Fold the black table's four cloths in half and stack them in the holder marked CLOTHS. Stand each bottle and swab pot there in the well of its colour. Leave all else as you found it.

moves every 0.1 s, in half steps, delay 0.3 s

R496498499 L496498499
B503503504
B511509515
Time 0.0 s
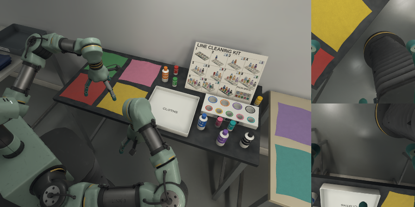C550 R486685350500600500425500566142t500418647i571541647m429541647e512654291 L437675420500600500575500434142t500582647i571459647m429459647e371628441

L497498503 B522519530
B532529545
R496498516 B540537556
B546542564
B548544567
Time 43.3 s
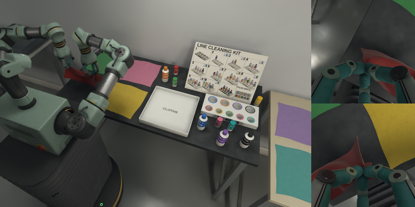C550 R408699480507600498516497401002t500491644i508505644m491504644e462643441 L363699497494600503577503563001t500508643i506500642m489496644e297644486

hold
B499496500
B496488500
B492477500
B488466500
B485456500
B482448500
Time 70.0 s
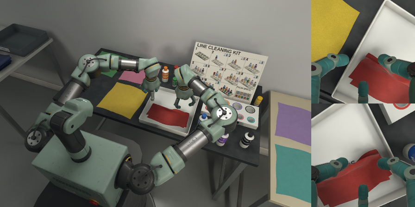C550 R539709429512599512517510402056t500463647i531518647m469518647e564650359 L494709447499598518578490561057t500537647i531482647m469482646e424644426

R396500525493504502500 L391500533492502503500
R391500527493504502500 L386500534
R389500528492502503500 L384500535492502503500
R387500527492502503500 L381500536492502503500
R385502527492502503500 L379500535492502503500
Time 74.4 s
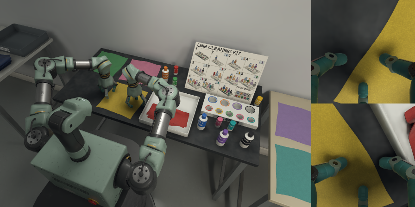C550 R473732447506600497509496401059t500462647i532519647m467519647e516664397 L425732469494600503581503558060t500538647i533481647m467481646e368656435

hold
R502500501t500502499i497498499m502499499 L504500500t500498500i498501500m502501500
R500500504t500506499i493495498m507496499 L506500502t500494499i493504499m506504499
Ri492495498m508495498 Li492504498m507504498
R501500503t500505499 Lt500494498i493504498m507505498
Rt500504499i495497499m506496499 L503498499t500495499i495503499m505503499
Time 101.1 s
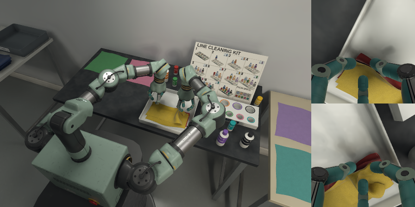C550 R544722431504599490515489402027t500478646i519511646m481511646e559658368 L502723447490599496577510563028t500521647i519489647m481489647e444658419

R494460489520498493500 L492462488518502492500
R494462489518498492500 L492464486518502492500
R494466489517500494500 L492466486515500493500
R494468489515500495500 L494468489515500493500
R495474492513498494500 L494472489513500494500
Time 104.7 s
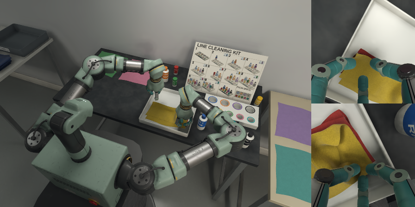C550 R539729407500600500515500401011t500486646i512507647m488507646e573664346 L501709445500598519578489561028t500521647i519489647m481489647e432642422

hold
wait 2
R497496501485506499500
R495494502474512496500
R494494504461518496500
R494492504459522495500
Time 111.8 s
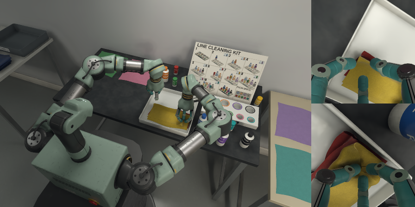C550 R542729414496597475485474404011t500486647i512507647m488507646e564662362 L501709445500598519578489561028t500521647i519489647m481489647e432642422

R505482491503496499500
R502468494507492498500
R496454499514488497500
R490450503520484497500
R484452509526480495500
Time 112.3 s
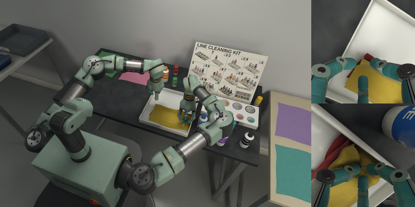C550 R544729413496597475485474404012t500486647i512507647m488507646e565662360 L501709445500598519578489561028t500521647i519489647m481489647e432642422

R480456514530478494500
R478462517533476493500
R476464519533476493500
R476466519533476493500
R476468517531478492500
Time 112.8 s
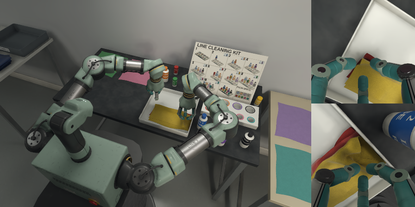C550 R543721414501599487495487401012t500486647i512507647m488507646e567657356 L501709445500598519578488561028t500521647i519489647m481489647e432642422

R479472516528480494500
R482476513524482494500
R486482508516488498500
hold
hold
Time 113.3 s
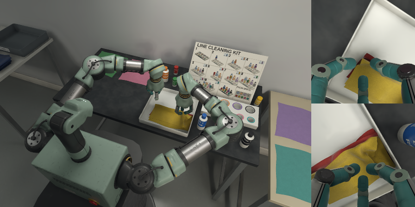C550 R539715419506599509511508401012t500486647i512507647m488507646e569656351 L501709445500598519578489561028t500521647i519489647m481489647e432642422

hold
hold
R489496511503500499500t500492500i507504500m493504501 L488498508503500499500t500502500i501499500
R481496523505500498500t500491500m492505501 L477496521505500498500
R469494537507500494500i507504500m493504500 L466496534507500498500
R461494545508500495500 L458496544508500497500
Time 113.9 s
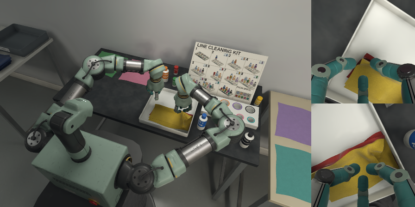C550 R538713420506598516516515402012t500485647i512507647m488507646e570656350 L501709445500598519578489561028t500521647i519489647m481489647e432642422

R456494554509500493500 L454498549510500497500
R453494557511500494500 L450498553510500495500
R449494562511498494500 L447496555510500495500
R447492565511498494500 L445496560512500496500
R444492568512498492500 L440496563512500496500
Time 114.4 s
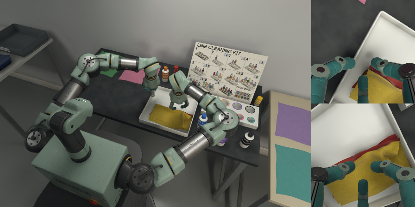C550 R532712428509597521517519403029t500477647i520511647m480511646e567655356 L495709452501597523578484561030t500523647i520488647m481489647e426642425

R442492572514500492500 L438496566513502494500
R439492575514500491500 L435496569513502494500
R437492576514500491500 L433496573513502494500
R435492580514500491500 L431498574515500495500
R435492580514500491500 L431498574515500495500
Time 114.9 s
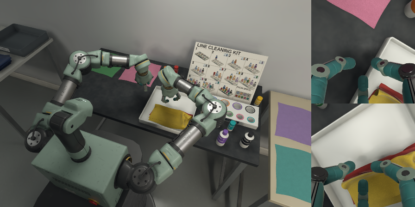C550 R522711441513595528518526405030t500477647i520511647m480511646e558655368 L485709465504595531578477559030t500523647i520488647m481489647e415641429

R434492582516498491500 L431498574515502495500
R434492582516498491500 L430496576515502495500
R434492582516498491500 L430496576515502495500
R437494581516500491500 L430498576515500493500
R440498580516500491500 L433500573515500493500
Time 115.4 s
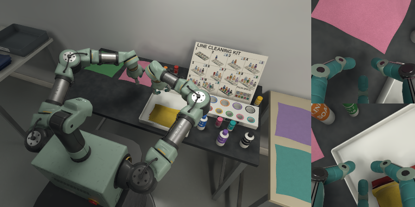C550 R510710458519591537521533408030t500477647i520511647m480511647e545654380 L472709480508591540577469556030t500523647i520488647m481489647e402642433

R444506579516500491500 L434506571515500495500
R449514577515498493500 L440512567515502495500
R454522575515498493500 L443520564515502495500
R461530569515498493500 L450528558517502494500
R467536564517498494500 L455536551519500495500
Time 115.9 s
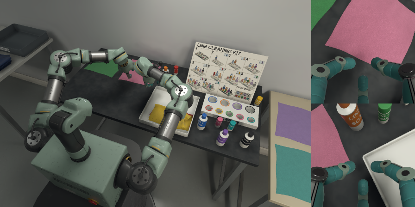C550 R498710474524586546523541412030t500477647i520511647m480511646e529656391 L459709495512587548576461552030t500523647i520488647m481489647e390645435

R473542558517498496500 L460544543520500493500
R478544552515498495500 L467548537517502494500
R481544544512500496500 L473550530515502495500
R484544537510500497500 L479548526510502495500
R490544526507500498500 L485548516m499500500
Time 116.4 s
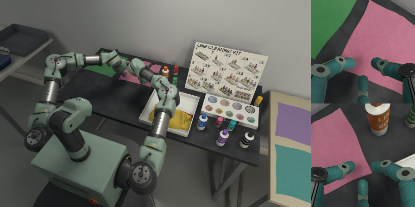C550 R491717488527580554526548416030t500477647i520511647m480511647e516663397 L449716506515580558575452546030t500523647i520488647m481489647e381652437

R495542513 L491544507
R499530504 L497532501
R501516498
hold
hold
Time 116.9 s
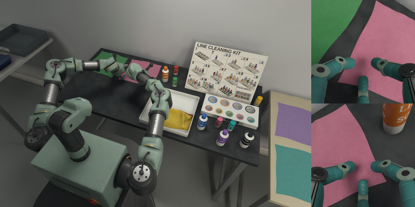C550 R488726495528577558527552419030t500477647i520511647m480511647e508672400 L446726511518577562574448543030t500523647i520488647m480489647e377660438

hold
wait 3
R505496493 L504496495
L505496493
R505496493
hold
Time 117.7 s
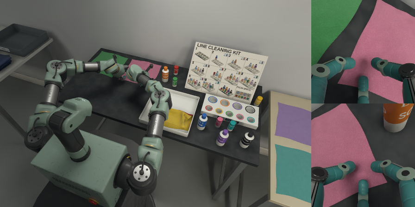C550 R488728495528576558527552419030t500477647i520511647m480511647e508673400 L446727511518577562574448543030t500523647i520488647m480489647e377662438

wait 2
R501500496 L501500498
R501502496 L501502498
R503506499 L501506498
R503508499 L501508496502500501500
R503508499 L501510496
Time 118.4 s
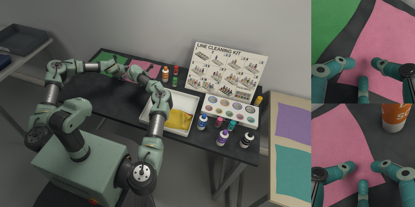C550 R489728495528576558527552419030t500477647i520511647m480511647e509673400 L446727511518577562574448543030t500523647i520488647m480489647e378662438

R501506496 L500510496
R499504491 L497506490500500500500
R496500483497500501500 L495500485
R492500476 L491498477497500501500
R488498470496500500500 L487496472m499498500
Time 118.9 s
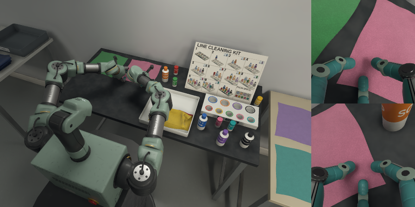C550 R489730495528576558527552419030t500477647i520511647m480511646e508674400 L446730511518576562574448543030t500523647i520488647m480489647e378663438

R485498466496500500500m498502501 L485498466495500502500
R486498465495502502500 L484498464495498502500
R486498463 L484498464495498502500m499498501
R486498463495502502500m498503502 L484498464495498502500
R484498464495500502500m497503502 L484498464495500502500m498497501
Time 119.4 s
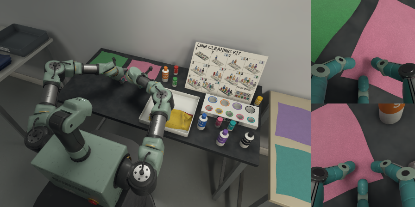C550 R487730491528577557527551418029t500477647i520511647m481510646e510673400 L444730507517577561574449543030t500523647i520488647m481489646e375662438

R485498466m497504502 L485498466495500502500
R486498469495500502500 L488498470
R489498472m496504501 L488498474
Rm496505501 L493498480497500501500
L496498488m497497501
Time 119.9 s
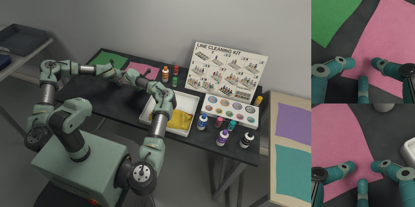C550 R484730484527580554525548416029t500477647i520511647m481510646e513671399 L441730500516580558575451546030t500523647i520488647m481489646e371660437

hold
Rm496505502
hold
Lm497496502
Rm495505502 L501496496m496496502
R501492498 L503490499
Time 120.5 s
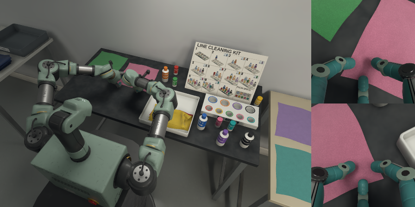C550 R483730482527581553525547415029t500477647i520511647m481511646e514670399 L440730498516580557575453546030t500523647i520488647m481489646e369660437

R501486503 L503484503
R508480518503500499500 L510480519503500499500
R516482536 L516480536
R522488549505500498500m499500500 L522488549505500498500m501501500
R524500554505500498500m503497499 L520498553505500498500m502502499e541514509
R517510539 L517510539m503503499e535520509
R511514521m503497499 L509514521m502502499
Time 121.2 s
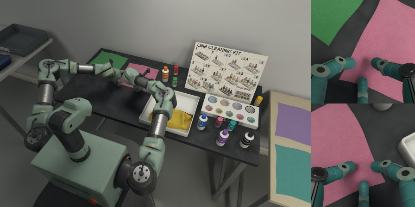C550 R483728484527580553525548416033t500477647i520511647m477515648e513670399 L441728500516580558575452546033t500523647i520488647m477486648e371659437

R502510501 L502512501502500501500
R496506488500500500500 L496504488499500502500
R495502481497500501500 L494500483
R493500478497500503500 L491500479497500503500
R490498477495500502500 L490500477495500502500
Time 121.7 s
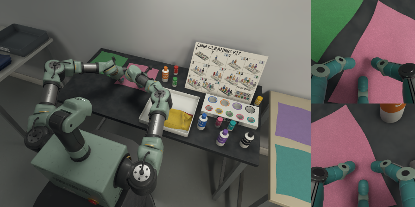C550 R486730492528579555526549417030t500477647i520511647m480512647e508673400 L443730507517579559574450545031t500523647i520488647m480488647e375662438

R490498475495500502500 L488498474495500502500
R487498472495500502500m497503501 L489498472495500502500m498498501
R488498470495500502500 L487498472495500502500
R488498470494500504500m497504501 L488498470493500502500m498497501
R489498468492500503500m496504502 L486498469492498503500m497497501
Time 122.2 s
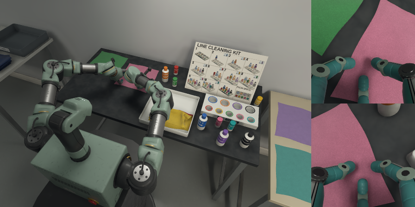C550 R485730488527580553525547416028t500477647i520511647m482509646e510672400 L442730504516580557575453546029t500523647i520488647m482490646e374661438

R487498467492500503500 L487498467492498503500
R485498466492500503500m496505502 L487498467492498503500m497496501
R486500465492502503500e502504501 L486498465492500503500
R484500464492502503500m496505502e503502499 L486498465492500503500m497496501
R485500462490502503500m495505502e503504499 L484498464492500503500m497496501
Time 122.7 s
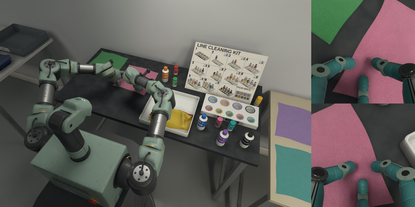C550 R482730483525583550524544414029t500477647i520511647m481510646e512670399 L439730499514583554575456548029t500523647i520488647m481490646e371659437

R485500462490500503500 L484500464492500503500
R485500462490500503500 L484498464490500503500m496496502
R485500462490500503500m494506502 L484498464490500503500m496496502
R483500461492500503500 L483498461490500505500
R483500461492500503500 L483500461492500505500m496496502
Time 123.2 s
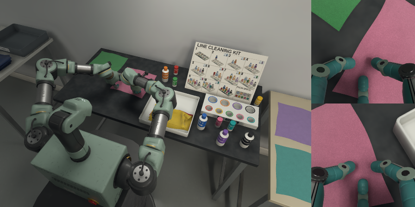C550 R479731476524586545523540411029t500477647i520511647m481510646e513669399 L436731492512586550576460551030t500523647i520488647m481489646e368657436

R483500461492500503500m493506502 L483500461492498505500
R483500461490500503500 L483500461492498503500
R483500461490502503500m493507503 L483500461490498503500m496495502
R483500459490502503500m493507503 L483500461490500503500
R483500461490502505500m492507503 L485500462490500503500
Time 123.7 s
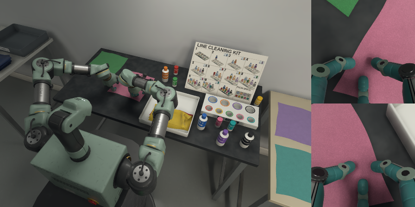C550 R476731470522589541522536409028t500477647i520511647m482510646e514668398 L433731486510589545577464553030t500523647i520488647m480489646e365655435

R483500461490500505500m492507503 L485500462492500503500
R485500462m492508503 L485500462492500503500m495494502
R485500462492500503500 L484500464492500505500
R485500462492500503500 L484500464492500505500e495490496
R484502464490500503500 L485500466492498503500
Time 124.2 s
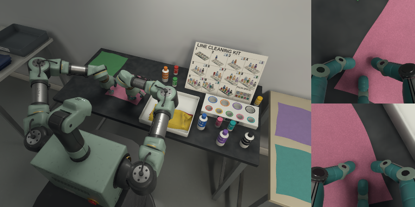C550 R473731463520592534520531407029t500477647i520511647m481511646e515667398 L430731478508592539577469556030t500523647i520488647m481490646e361654433

R485502466492500503500 L485500466492498503500
R485502466492500503500 L485500466492498503500m494493503
R487502467492502503500m492507504 L486500469492500503500
R487502467493500502500 L486500469492500503500
R488502470493500502500 L487502472
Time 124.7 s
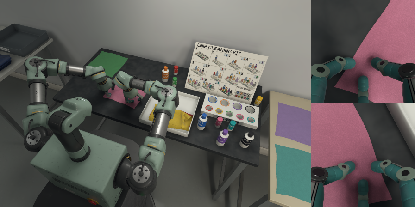C550 R469731456518594530520526406030t500477647i520511647m481511646e515666398 L426731472506594535577474558030t500523647i520488647m481489646e359652432

R487502472493500502500 L487502472495500502500
R489502472 L489502472495500502500
R488502474495500502500m490509504 L490502475495500502500
R490502475495500502500 L490502477495500502500m493492503
R491502477495500502500 L491500479495500502500
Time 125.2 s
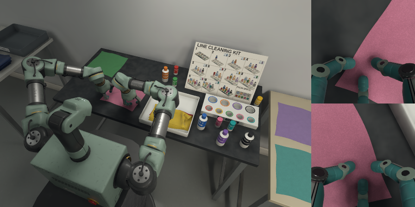C550 R467731451517595526519523404029t500477647i520511647m481510646e516666398 L424731467504595531578477559030t500523647i520488647m481489646e357652431

Rm490510503 L493500485
Rm490510503 Lm492491503
Rm489510503
hold
Lm492491503
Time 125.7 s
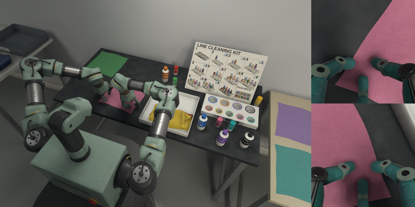C550 R465731447516596523518520404029t500477647i520511647m481511647e516666398 L422731463503596528578480559030t500523647i520488647m481489646e355651430

hold
R500500496t500497500i503502500m486512503 Lt500503500i504498500m488489502
R501496498t500490500i509505500m479516502 L501494498t500510500i509495500m481485501
R503490499m477516501 L502488501t500509500m479485501
R504484501m478515501 L504482506499500502500m480486501
R507482505497500501500m481512500 L506480511497500501500m484489501
R513484511495502502500 L509482521495502502500m489493501
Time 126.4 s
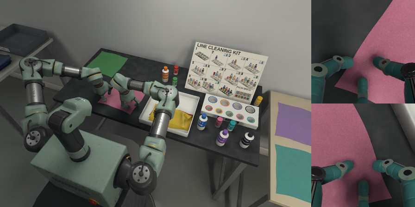C550 R465731447516596522518519404040t500471647i524514647m476515647e516665398 L422731463503596527578481560041t500529647i524486647m476485646e355651430

R520488516492504503500m493504500 L510486530492502503500m495498501
R526490521490506505500m506495501 L512490537490504505500m507507500
R530494522487508506500m513490500 L511494538487504506500m512510500
R533496526486508508500m514490500 L512496541487504506500m512509499
R533496526485508507500 L511496543487504506500
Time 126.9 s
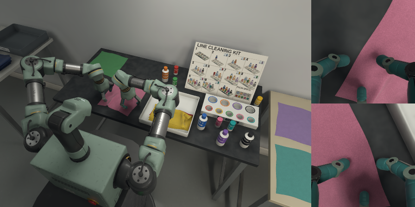C550 R467729448515597519517516403062t500467647i529516647m456528647e516664398 L423729466502597524579484560061t500533647i529483647m459473648e357650431

R533496526485506507500 L511496543487504506500
R532496523487506506500 L511496543487504506500
R529500520487506506500 L511498538487504506500
R526504516490506505500 L511500534487504506500
R519510512492504503500 L507508526
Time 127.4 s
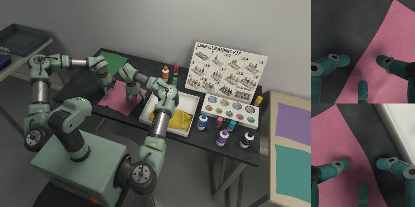C550 R472728453512599509512508401051t500467647i529516647m470518647e515664398 L424728474499599516581492559051t500533647i529483647m471483647e365650433

R512514507 L504514517495502502500
R506518502 L502518507
R503518499 L501518503
L501514498
hold
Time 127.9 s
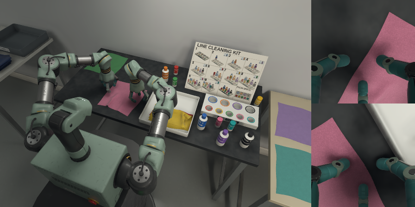C550 R477730456509600502509501400050t500467647i529516647m471517647e514666398 L426730481496600508582499557050t500533647i529483647m471483647e373652436

R503504499m500499500
hold
hold
Rm500499500 Lm499501501
Rt500503500i497499500m502498500 Lt500497500i497502500m502502501
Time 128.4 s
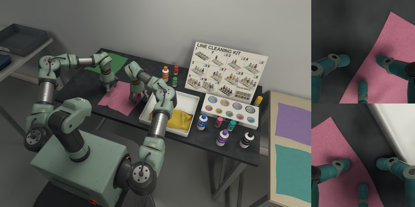C550 R476732456508600502509501400050t500467647i529516647m471517647e513667399 L426732481496600508582499557050t500533647i529483647m472483646e373654436

R503502503t500504499i495497499m504497499 L504500501t500496499i496503499m503502500
R504502506t500503500i497499500m502498501 L507502505t500498500i498502500m502502501
R503502508t500503499i497498499m503497499 L508502507t500497499i496502499m504503499
Rt500506498i494496498m507494498 Lt500500501i500499500m501503500
Rt500499500i501500500m502496500 Lt500501500m502505499
Rt500498501 L502502501t500501500i501499500m501505500
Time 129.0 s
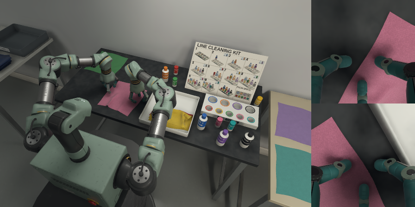C550 R476732457508600502509501400045t500470647i525515646m472518646e513668399 L426732481496600507582499557046t500530646i526485647m473482647e374654436

Rm499498501 Lm502506500
Rm499498501 Lm502507500
Rt500504500i497499500m502497501 Lt500496500i497502500m499504500
R503502503 L505502504t500498499i497502499m502505499
R503502508t500502500i498499500m501498500 L508502507t500495499i493504498m506507498
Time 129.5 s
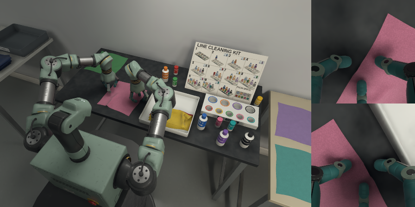C550 R477732458508600502509501400043t500470647i526514646m475516646e512668399 L427732481496600507582499557045t500530646i525485646m474482647e375654436

Rt500505498i494496498m506495498 Lt500501500i500501500m500503500
Rt500502499i499499499m502496499 Lt500497500i497502499m503504499
R503502503t500505498i495497498m506493498 Lt500500501i502499501m500502501
Rt500504499i496498499m505494498 L503500499t500499500i499500500m500503500
Lt500497499i495503499m505505499
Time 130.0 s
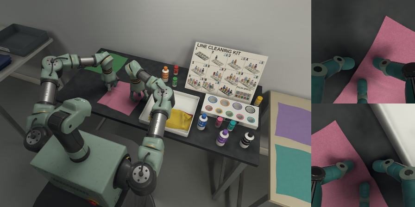C550 R477732459508600501509501400036t500475646i521512646m477516646e511668399 L428732482496600507582499557038t500527646i521488645m476484646e376655437

Rt500496502i503502502m498500502 Lt500501500i501499500m498502500
Ri505503502 Lt500497499i498502499m502504499
Rm495502503 Lt500502501i503498501m500502501
Lt500499500i499501500m500502500
Rm495502503 Lt500497499i495503499m504505499
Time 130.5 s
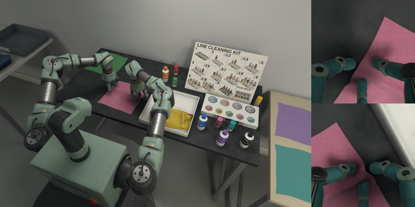C550 R477733459509600502509501400029t500477646i519511645m481512645e511668399 L428732483496600507582499557034t500525646i520488645m477485645e376654437

R501500498t500502500i499499500m499500501 L503500499t500497501i498501501m501503501
R501502503t500505498i494497498m504498499 L506500502t500498501
R500502504t500501499i499500500m499500500 L507500505m501502501
Rt500504499i496498499m504497499 L507500505m502503501
R503502503t500500501i500500501m500498501 Lt500497499i496502499m502504499
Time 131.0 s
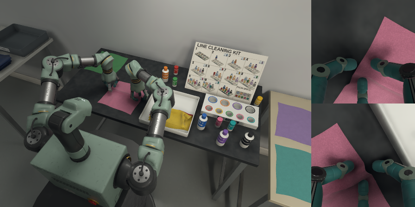C550 R477732459509600502508501400033t500474647i522513646m480512646e511668399 L428733482496600507582499557029t500522645i518490645m479486645e376655437

Rt500501500i498499500m501497500 Lt500499500i499501500m500503500
Rt500500501i500500501m497499501 Lt500501500i501500500m502504500
Rt500502499i497498499m502496499 Lt500501501m502504501
Rt500500501i501500501m499498501 Lt500501500m502505500
Rt500502499i497498499m502496499 Lm502506500
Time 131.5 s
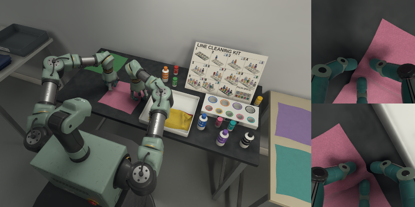C550 R477732460508600502509501400028t500478646i518511646m482513646e509668400 L429732483496600507582499557028t500521646i517490646m480485646e377655437

Rt500499501i502501501m499497501 Lm502506500
R501502496 L501502498m502506500
R498502493 L500502494m502507499
R498502489m498496501 L497504490
R495502485 L496502488m501507499
R494502483m497498502 L494502487
R494500483 L495500485m499504500
